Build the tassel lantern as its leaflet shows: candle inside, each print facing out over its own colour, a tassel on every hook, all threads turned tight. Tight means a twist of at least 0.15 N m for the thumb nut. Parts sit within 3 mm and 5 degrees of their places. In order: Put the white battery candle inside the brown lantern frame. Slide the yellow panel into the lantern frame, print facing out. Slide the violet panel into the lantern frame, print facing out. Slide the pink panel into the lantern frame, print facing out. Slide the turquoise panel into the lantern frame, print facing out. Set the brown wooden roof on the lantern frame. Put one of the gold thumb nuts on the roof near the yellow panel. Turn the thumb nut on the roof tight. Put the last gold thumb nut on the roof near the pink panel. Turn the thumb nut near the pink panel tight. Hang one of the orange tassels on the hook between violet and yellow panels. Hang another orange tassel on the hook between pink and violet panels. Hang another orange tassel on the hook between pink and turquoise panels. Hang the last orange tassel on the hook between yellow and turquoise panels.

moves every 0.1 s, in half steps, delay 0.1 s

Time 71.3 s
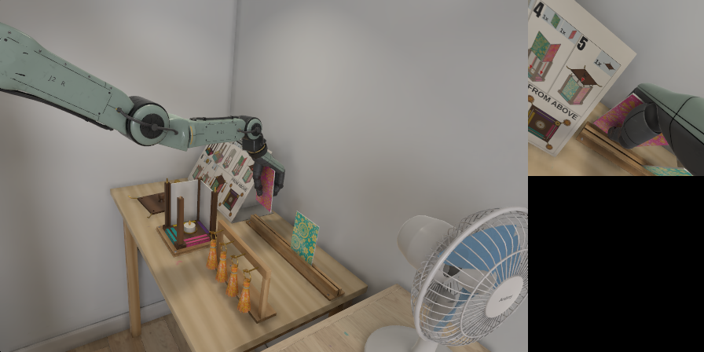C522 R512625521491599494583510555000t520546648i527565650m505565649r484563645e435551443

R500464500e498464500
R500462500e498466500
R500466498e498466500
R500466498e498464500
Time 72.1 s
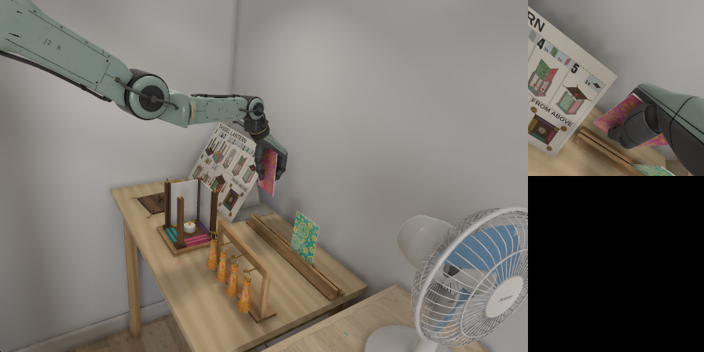C522 R512610521491599494583510555000t520546648i527565650m505565649r484563645e435536443

R500472500e500462502
R500484500e502468502
Re500482500
hold
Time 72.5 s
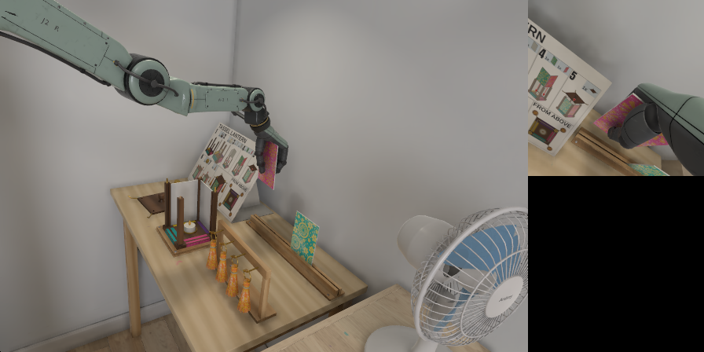C522 R512604521491599494583511555000t520546648i527565650m505565649r484563645e435528444

hold
hold
hold
R488494490500494500500
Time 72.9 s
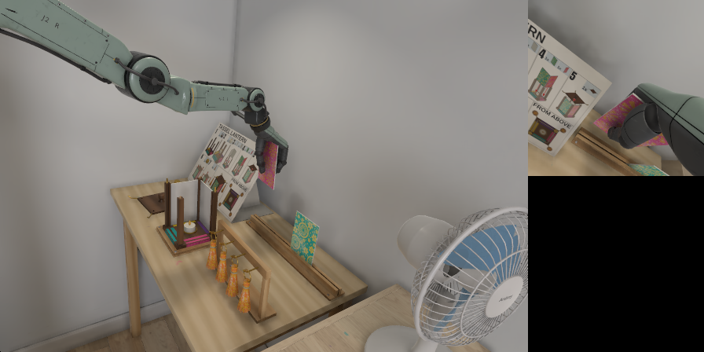C522 R512605521491599494583511555000t520546648i527565650m505565649r484563645e435527444

R477490482500488500500
R466488473500484500500
R461484468500480500500
R456484465500476500500
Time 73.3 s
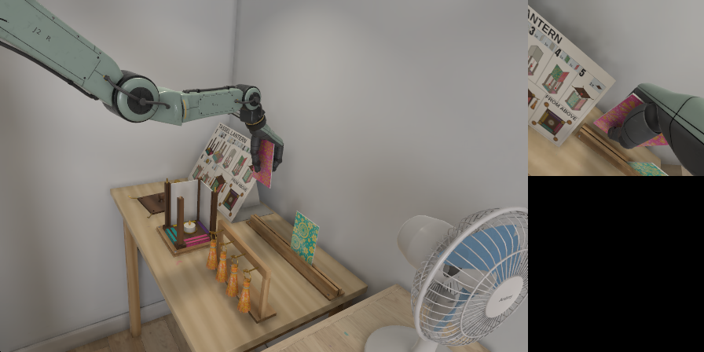C522 R507602517492600494577510563000t520546648i527565650m505565649r484563645e431538438

R452484463500472500500
R445482457498466502500
R436480452498460502500
R429480446500454502500
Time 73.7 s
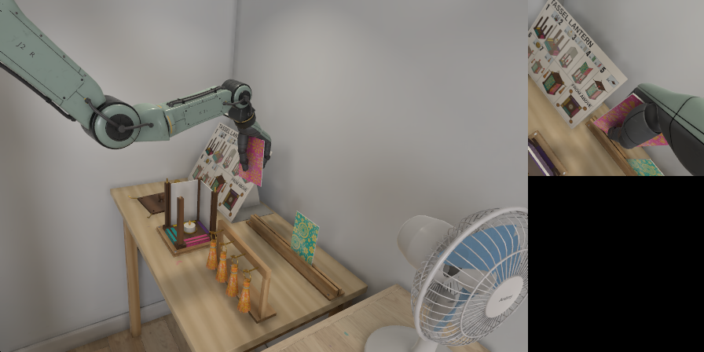C522 R496598508495600492561510579000t520546648i527565650m505565649r484563645e423550429

R425482444500450502500
R427484446498446502500
R430488450497444504500
R435494454497446504500
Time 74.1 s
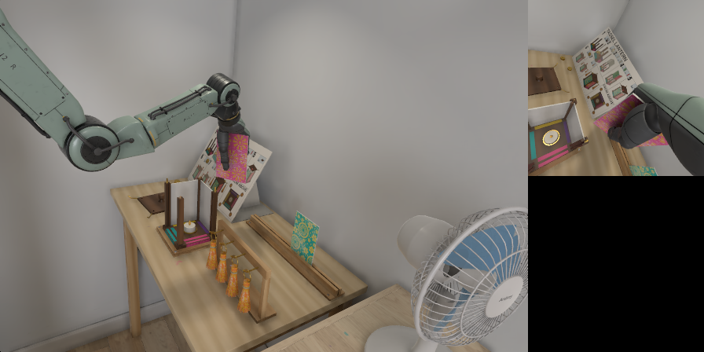C522 R480594496499600490527509596000t520546648i527565650m505565649r484563645e416560419

R441498459497446504500
R448500464497444504500
R453504467498446502500
R458508472498446502500
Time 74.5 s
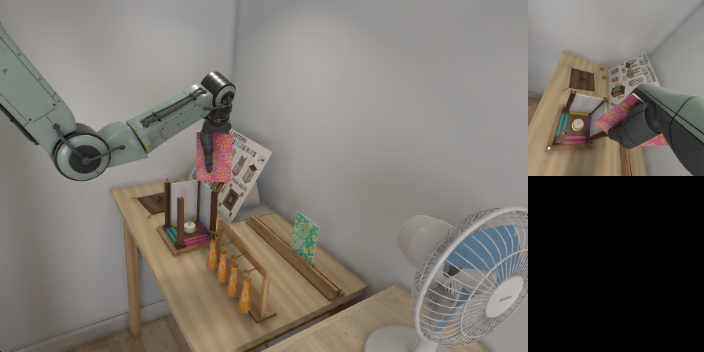C522 R468594487503599490486511598000t520546648i527565650m505565649r484563645e413563414

R462512477498446502500
R470514484498452502500
R479516490497460504500
R487512494499470504500
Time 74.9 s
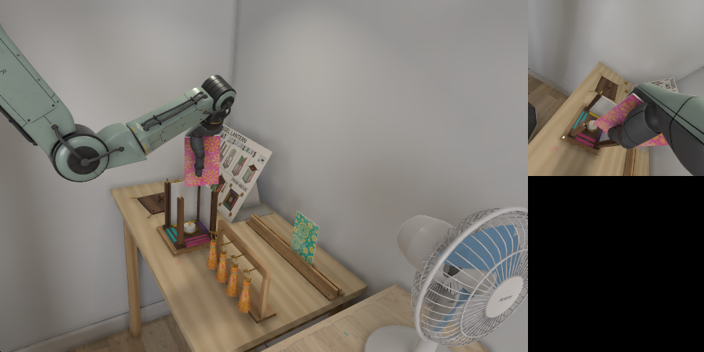C522 R460597483507599491451512586000t520546648i527565650m505565649r484563645e412563413

R493510495500480502500
R496506497500488500500
hold
hold
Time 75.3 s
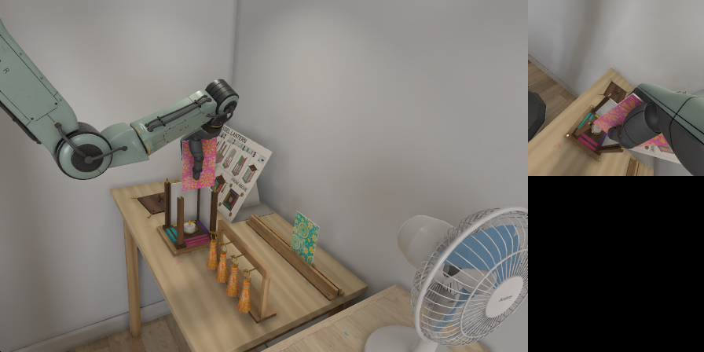C522 R459599482507599491439511579000t520546648i527565650m505565649r484563645e413563414

R498508502498502500500
R498516502494502499500
R500522500
R500520500
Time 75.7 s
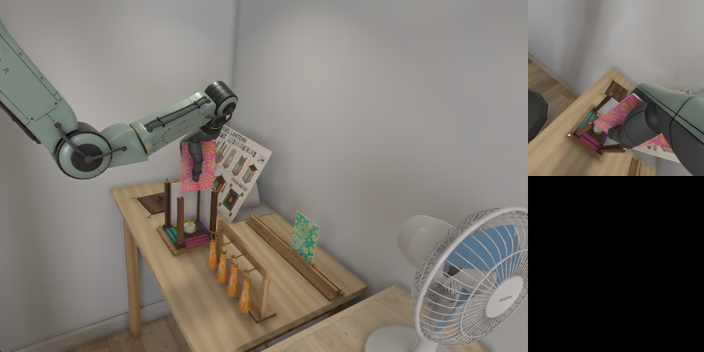C522 R459601482508599489440513579000t520546648i527565650m505565649r484563645e413563415

R500512500
hold
hold
R500500500500500498500
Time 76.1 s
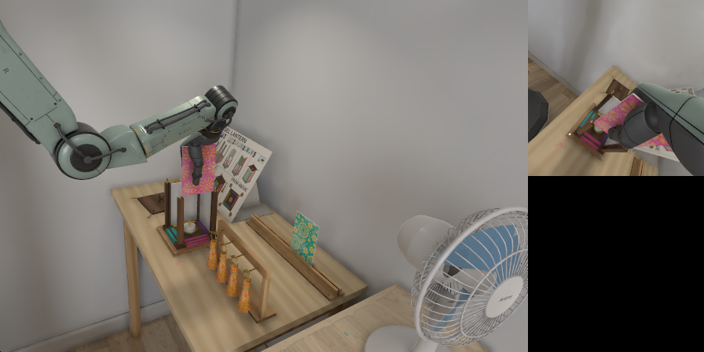C522 R459603482508599489440514579000t520546648i527565650m505565649r484563645e413563415

hold
hold
R500502500
R500506500
R500506500
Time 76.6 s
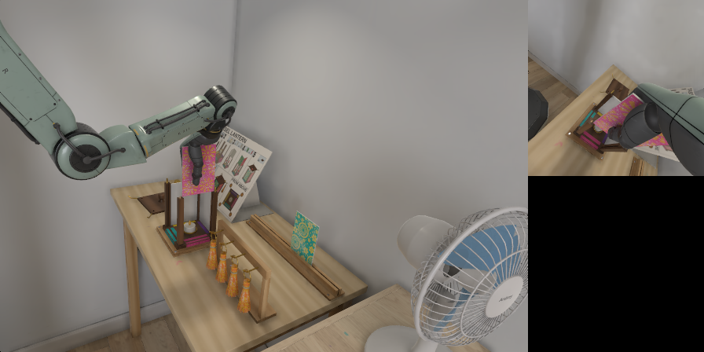C522 R459603483508599489440514579000t520546648i527565650m505565649r484563645e412563415

R500506500
R500506500
R500506500
R500504500
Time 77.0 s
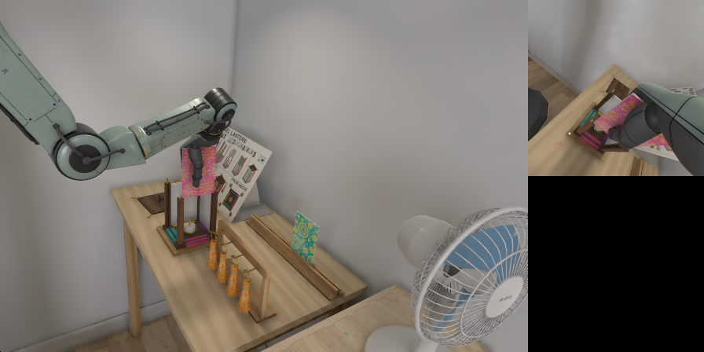C522 R459605483508599489440514579000t520546648i527565650m505565649r484563645e412563414

hold
hold
R500512498
R500526498
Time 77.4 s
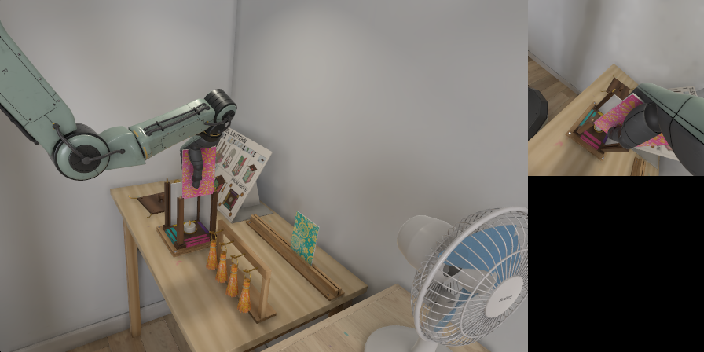C522 R459606483508599489440514579000t520546648i527565650m505565649r484563645e412563414

R500540500
R500554500
R500566500
R500574500
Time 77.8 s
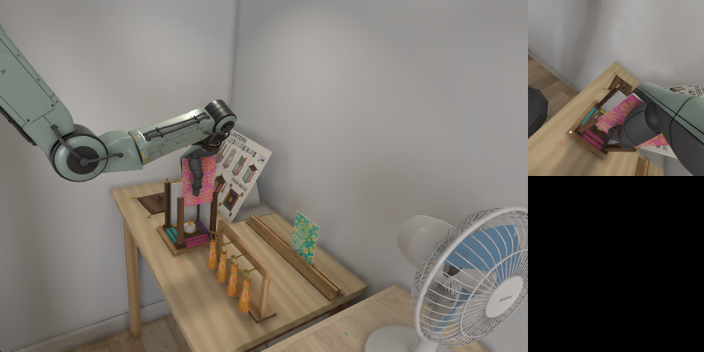C522 R459614483508599489440514579000t520546648i527565650m505565649r484563645e411564414

R500578500
R498578500
R500574500
R500566500
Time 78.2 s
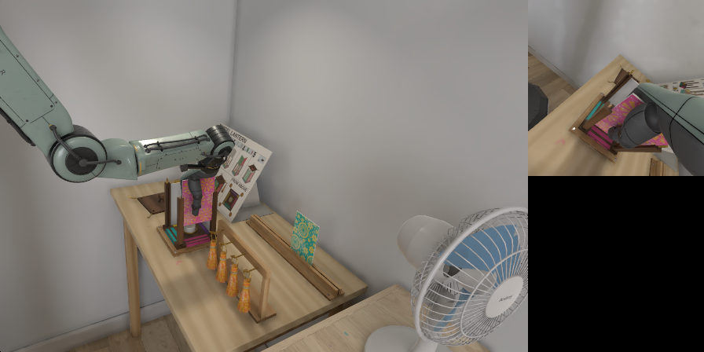C522 R459631483508599488440514579000t520546648i527565650m505565649r484563645e411564413

R500548498
R500530498
R500518500
R500514500
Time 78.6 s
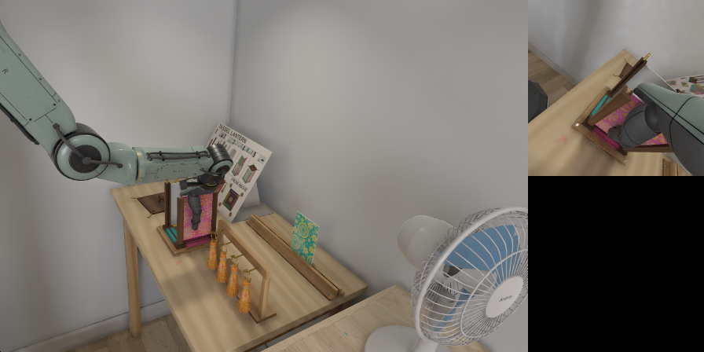C522 R459643483508599489440514579000t520546648i527565650m505565649r484563645e412563414

hold
hold
hold
Rt500504499i500496499r500499500
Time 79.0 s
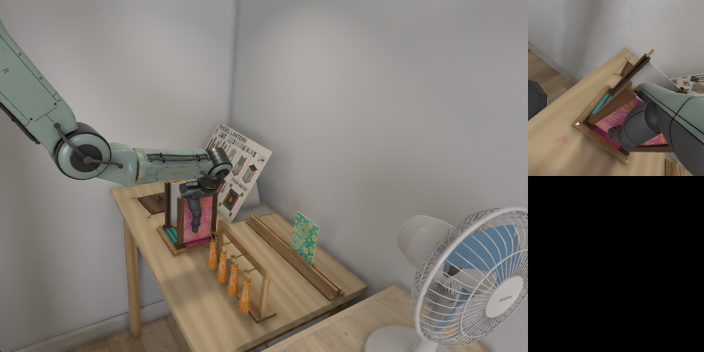C522 R459644483508599489440514579000t520546648i527565650m505565649r484563646e413563415

Rt500501500i500499500m500499500r500499500
Rt500499500i500501500m500501500r500501500
hold
Rt500499500i500501500m500502500r500502500
Ri500501500
Rt500497500i500503500m500503500r500503500
Rt500493500i500507500m500507500r500507500
Rt500491500r500509500
Rt500495500r500508500
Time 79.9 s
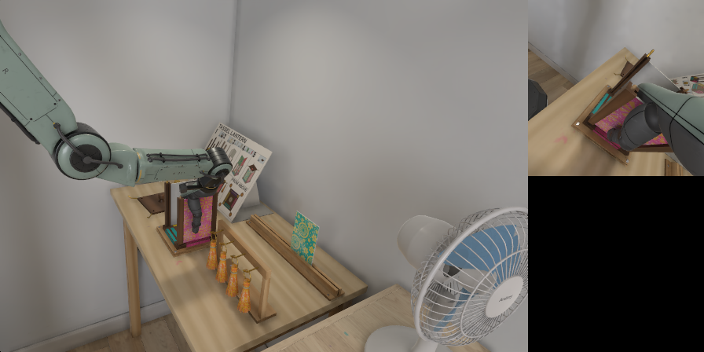C522 R459644483508599489440514579008t519542648i527570650m505569649r484567646e413563415

hold
Rt500502501
hold
hold
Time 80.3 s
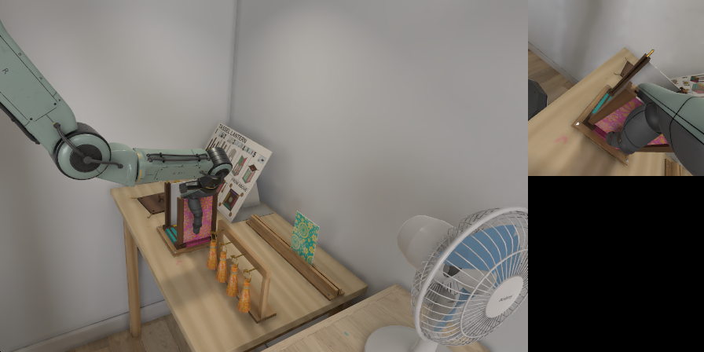C522 R459644483508599489440514579018t519537648i527574650m505574649r484575646e413563415

hold
R500478500t500499500i500501500m500501501r500501500
R500452500t500497500i500503500m500503501r500502500
R500428500
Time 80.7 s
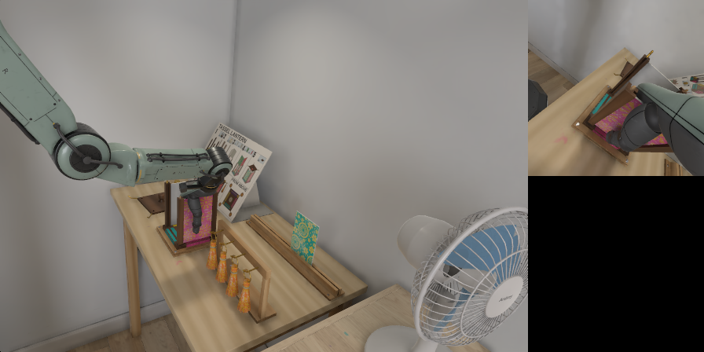C522 R459643483508599489440514579016t519538649i527574650m505574650r484575646e412563414

R498410500m500502500
R498398500
R502398498500502502500
R512412492500512502500
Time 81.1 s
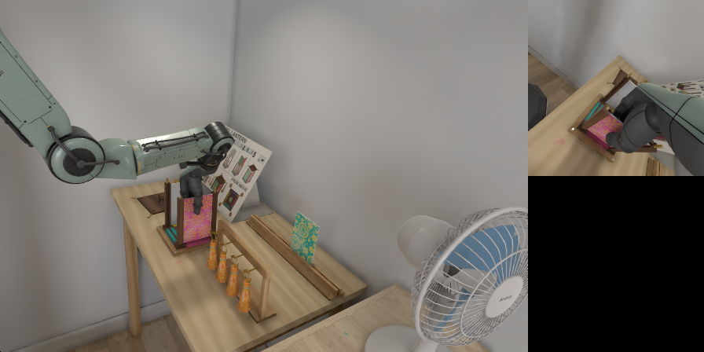C522 R459624483509599489440514579022t519536649i527577650m505577650r484577646e410564413

R526428482500524502500
R542450473500538502500
R556466472500548500500
R566476472500552500500
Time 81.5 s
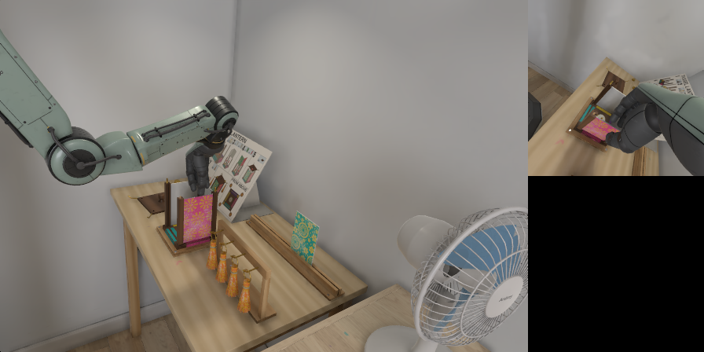C522 R464608479506599489455513588022t519536649i527577650m505577650r484577646e412565411

R571480477500552500500
R579486480500552498500
R582490483500552498500
R588494486502552498500
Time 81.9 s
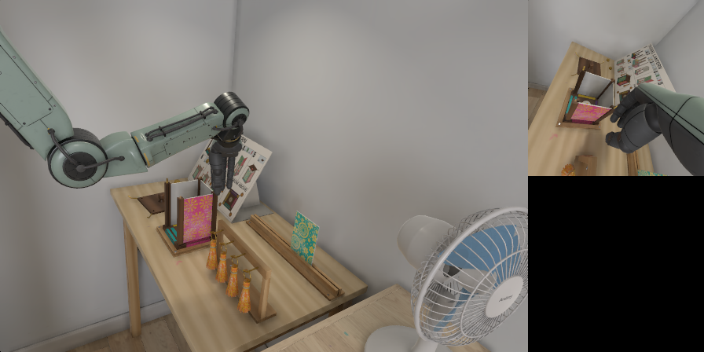C522 R479603474501599487492513599022t519536649i527577650m505577650r484577646e415564408

R593496491502552498500
R599500494500552498500
R602504496500552498500
R606508499501550496500
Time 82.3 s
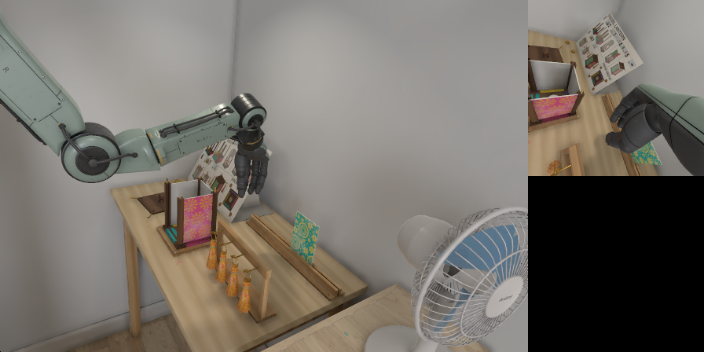C522 R499602472496599489531512594022t519536649i527577650m505577650r484577646e423560408

R605512503501546496500
R599512504501542496500
R593512505501540496500
R580514507501534496500
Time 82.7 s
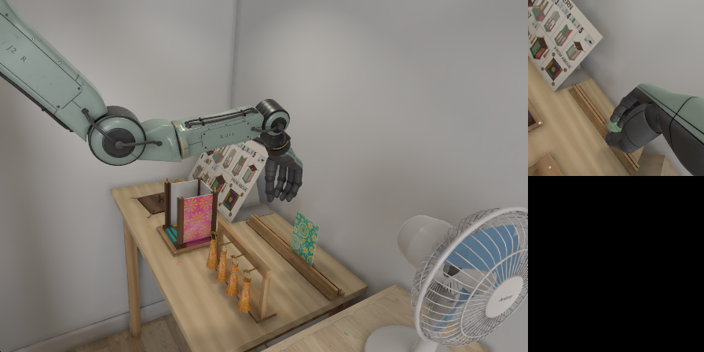C522 R522605472492599491562512577022t519536649i527577650m505577650r484577646e434550412

R564512508501524496500
R555510508500520498500
R550510507500520498500
R544510506501516496500
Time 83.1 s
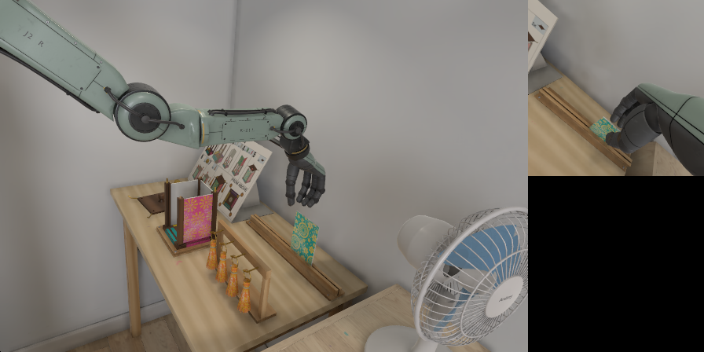C522 R537607474491599493577511562022t519536649i527577650m505577650r484577646e445538417

R530508505500510498500
hold
hold
hold
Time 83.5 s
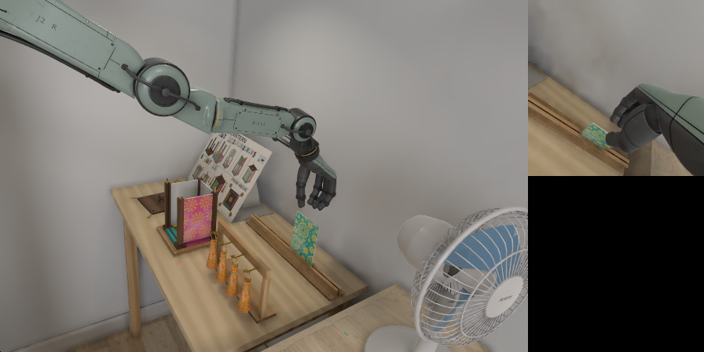C522 R544609474491599494583511555022t519536649i527577650m505577650r484577646e452528420

R500498500500500498500
R500500500
hold
R500506500
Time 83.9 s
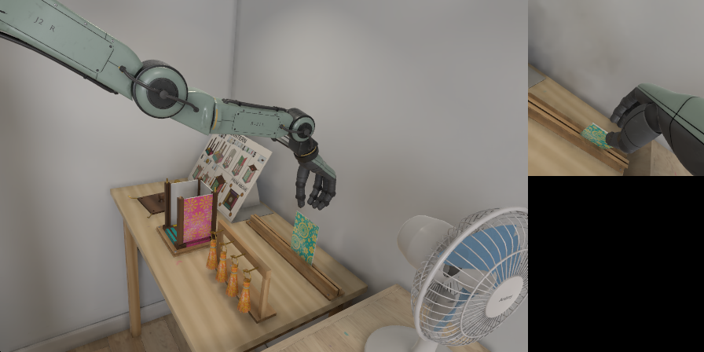C522 R544609475492599494583510555022t519536649i527577650m505577650r484577646e451529420

R500516500e500514502
R498528500e500530500
R498530500e498534500
R502518500e500520500
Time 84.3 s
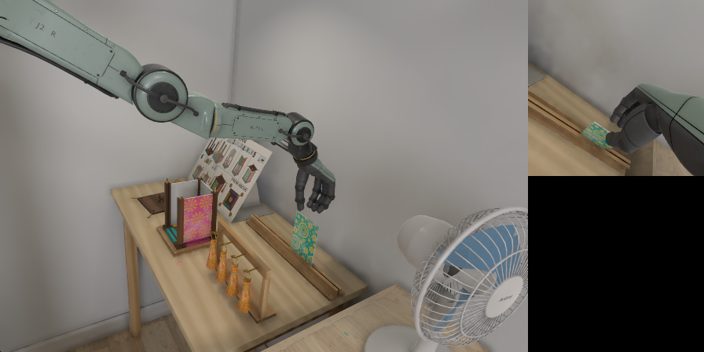C522 R544612475492599494583510555022t519536649i527577650m505577650r484577646e451532420

R500506500
hold
hold
hold
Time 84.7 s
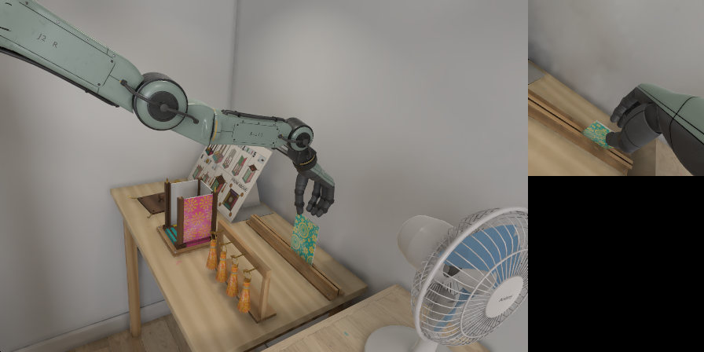C522 R544615475492599494583510555022t519536649i527577650m505577650r484577646e451535420

hold
hold
hold
hold
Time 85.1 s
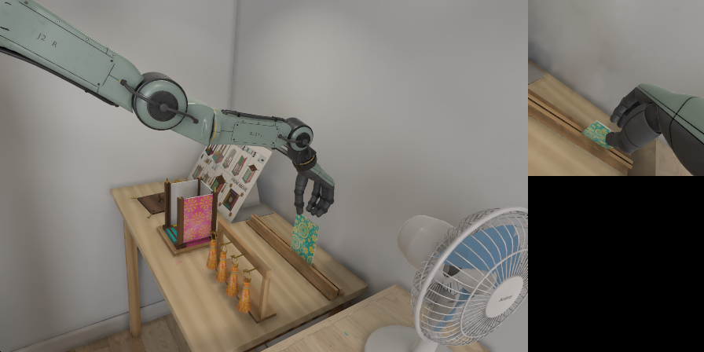C522 R544615475492599494583510555022t519536649i527577650m505577650r484577646e451534420

R500502498
R500512498e502510500
R500526500e500528500
R500540500e502538502
R500550500e504534503
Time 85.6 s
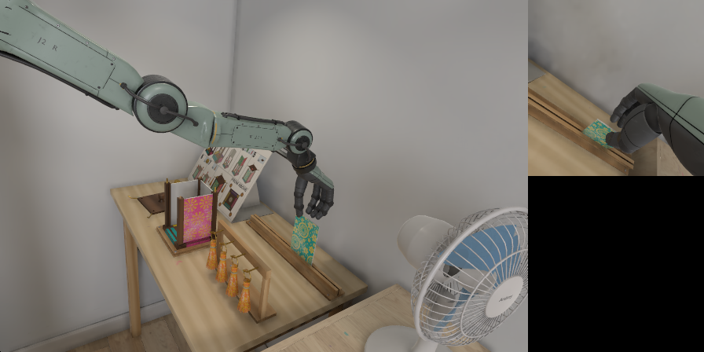C522 R544618474492599494583510555022t519536649i527577650m505577650r484577646e451537420

R500548500e506530503
R500542500e504532503
R500534500e500538500
R500532500e498540500
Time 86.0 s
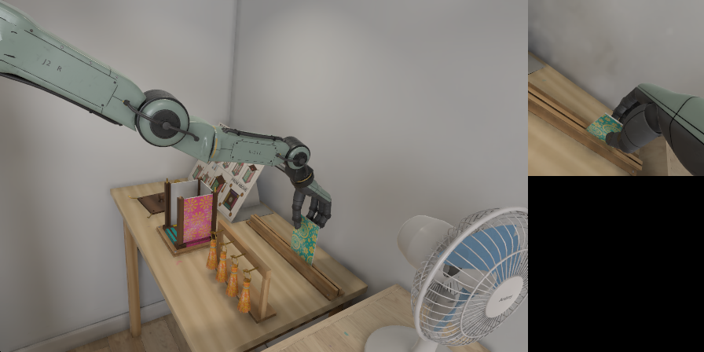C522 R544628474491599494583510555022t519536649i527577650m505577650r484577646e452544421

R500534500e500538500
R500534500e500538500
R500536500e500538500
R500538500e502536500
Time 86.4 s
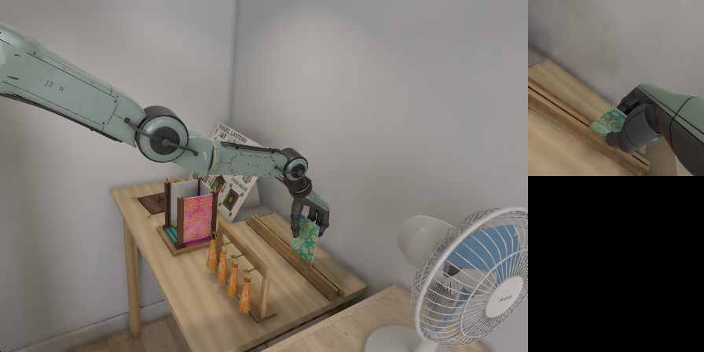C522 R544636475492599494583510555022t519536649i527577650m505577650r484577646e452553420

R500538500e502536500
R500536500e500538500
R500536500e500538500
R500530500e496544499
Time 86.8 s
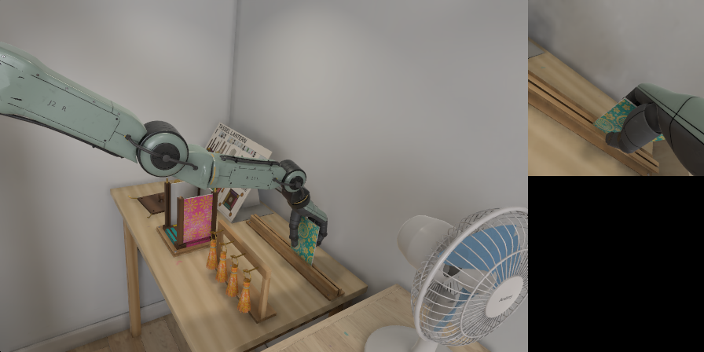C522 R544644475492599494583510555022t519536649i527577650m505577650r484577646e452561421

R500516500e494540497
Re496520499
hold
hold
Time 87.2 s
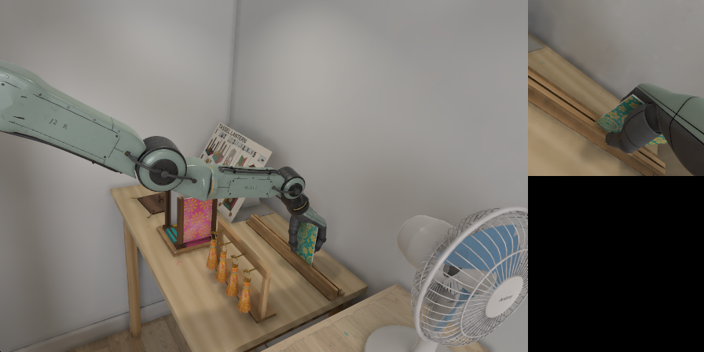C522 R544648475492599494583510555022t519536649i527577650m505577650r484577646e451568420

hold
hold
Rt500505500i500496500m500496500r500496500
Rt500507500i500494500m500494500r500495500
Ri500494500r500495500
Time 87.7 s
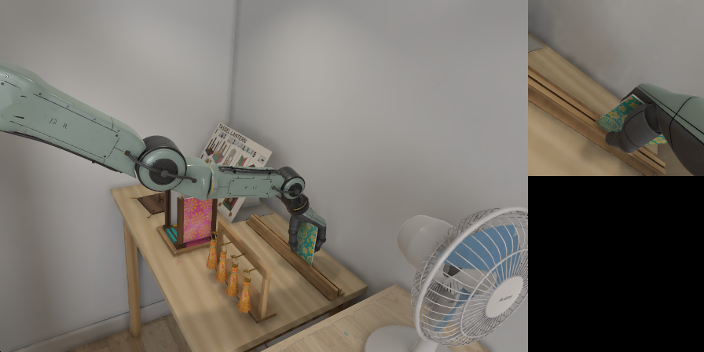C522 R544648475492599494583510555018t519538649i527575650m505575650r484575646e451568420

Rt500501500i500494500m500494500r500494500
Ri500494500m500494500r500495500
Ri500494500m500494500r500494500
Ri500493499m500494499r500494500
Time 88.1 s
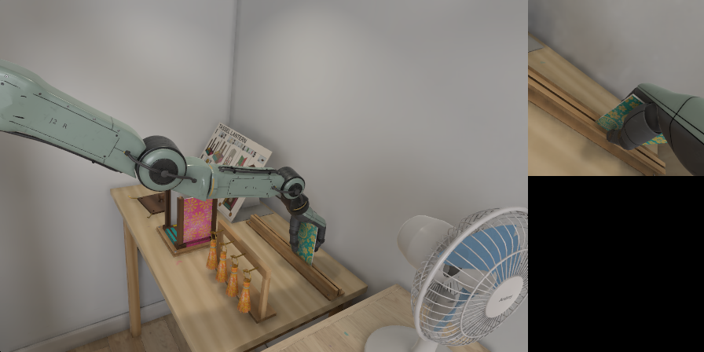C522 R544648475492599494583510555008t519541649i527567650m505567650r484568646e451568420

Rt500505499i500498499m500500499r500494500
Rt501509498i500498499m500500499
Rt501511497i500497498m500499499
Rt501507498i500496498r500497499
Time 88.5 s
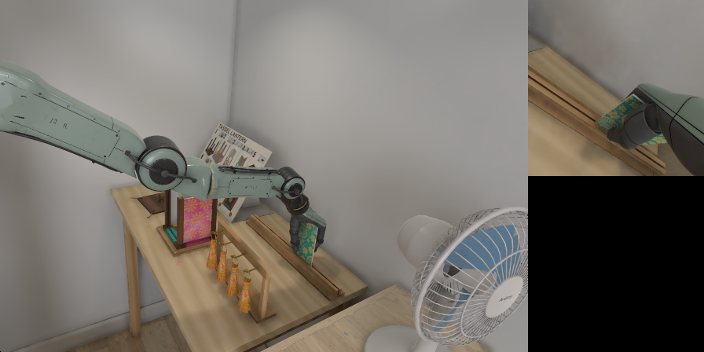C522 R544648475492600494583510555001t520545648i527564650m505565649r484563646e451568420

Rt500507498i500495498m500498499r500496498
hold
R500496500
R500482498e500482500
R500464498e500464500
R500452500e500458500
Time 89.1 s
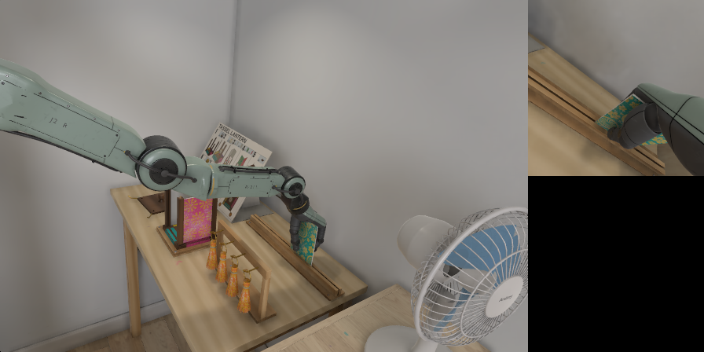C522 R544647475491599494582510556000t519545648i527564649m505564649r483563646e451567420

R498450500e496464499
R498456500e498462500
R500468500e504452503
Re504468503
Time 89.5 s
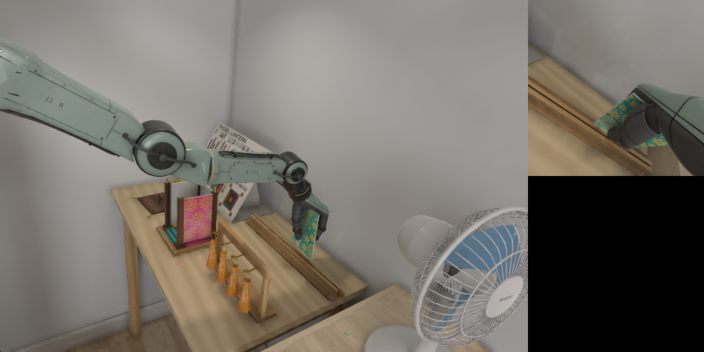C522 R544636474492600495583510555000t519545648i527564649m505564649r483561645e451558420

hold
hold
hold
hold
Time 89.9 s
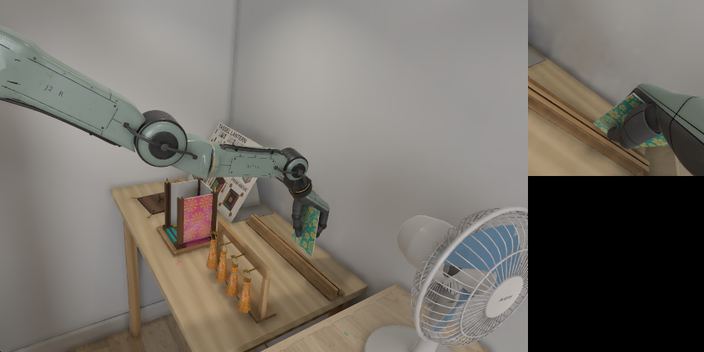C522 R544635475492600494583510555000t519545648i527564649m505564649r483561645e451554420

R486490497
R472482497
R466480496
R460476495
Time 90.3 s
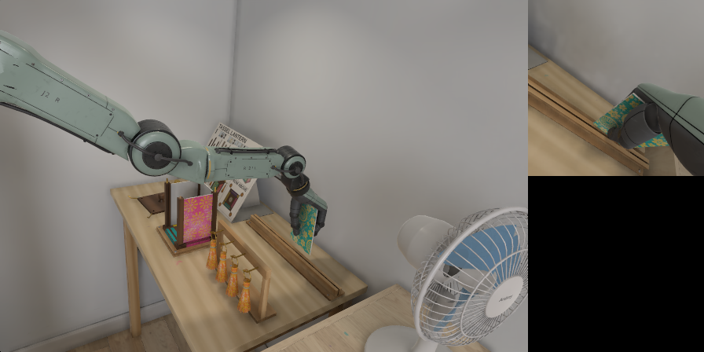C522 R541633474492600495583510555000t519545648i527564649m505564649r483561645e447561419

R452474493
R448472493
R444468494500498502500
R434462494
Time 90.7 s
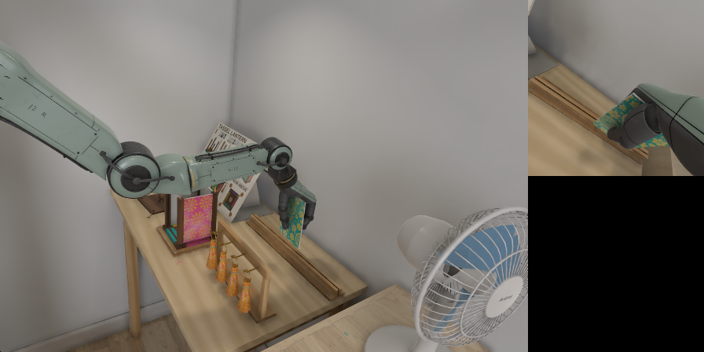C522 R531627473492600495583509555000t519545648i527564649m505564649r483561645e437572415

R426458494
R416456495
R405454497498498502500
R400452500
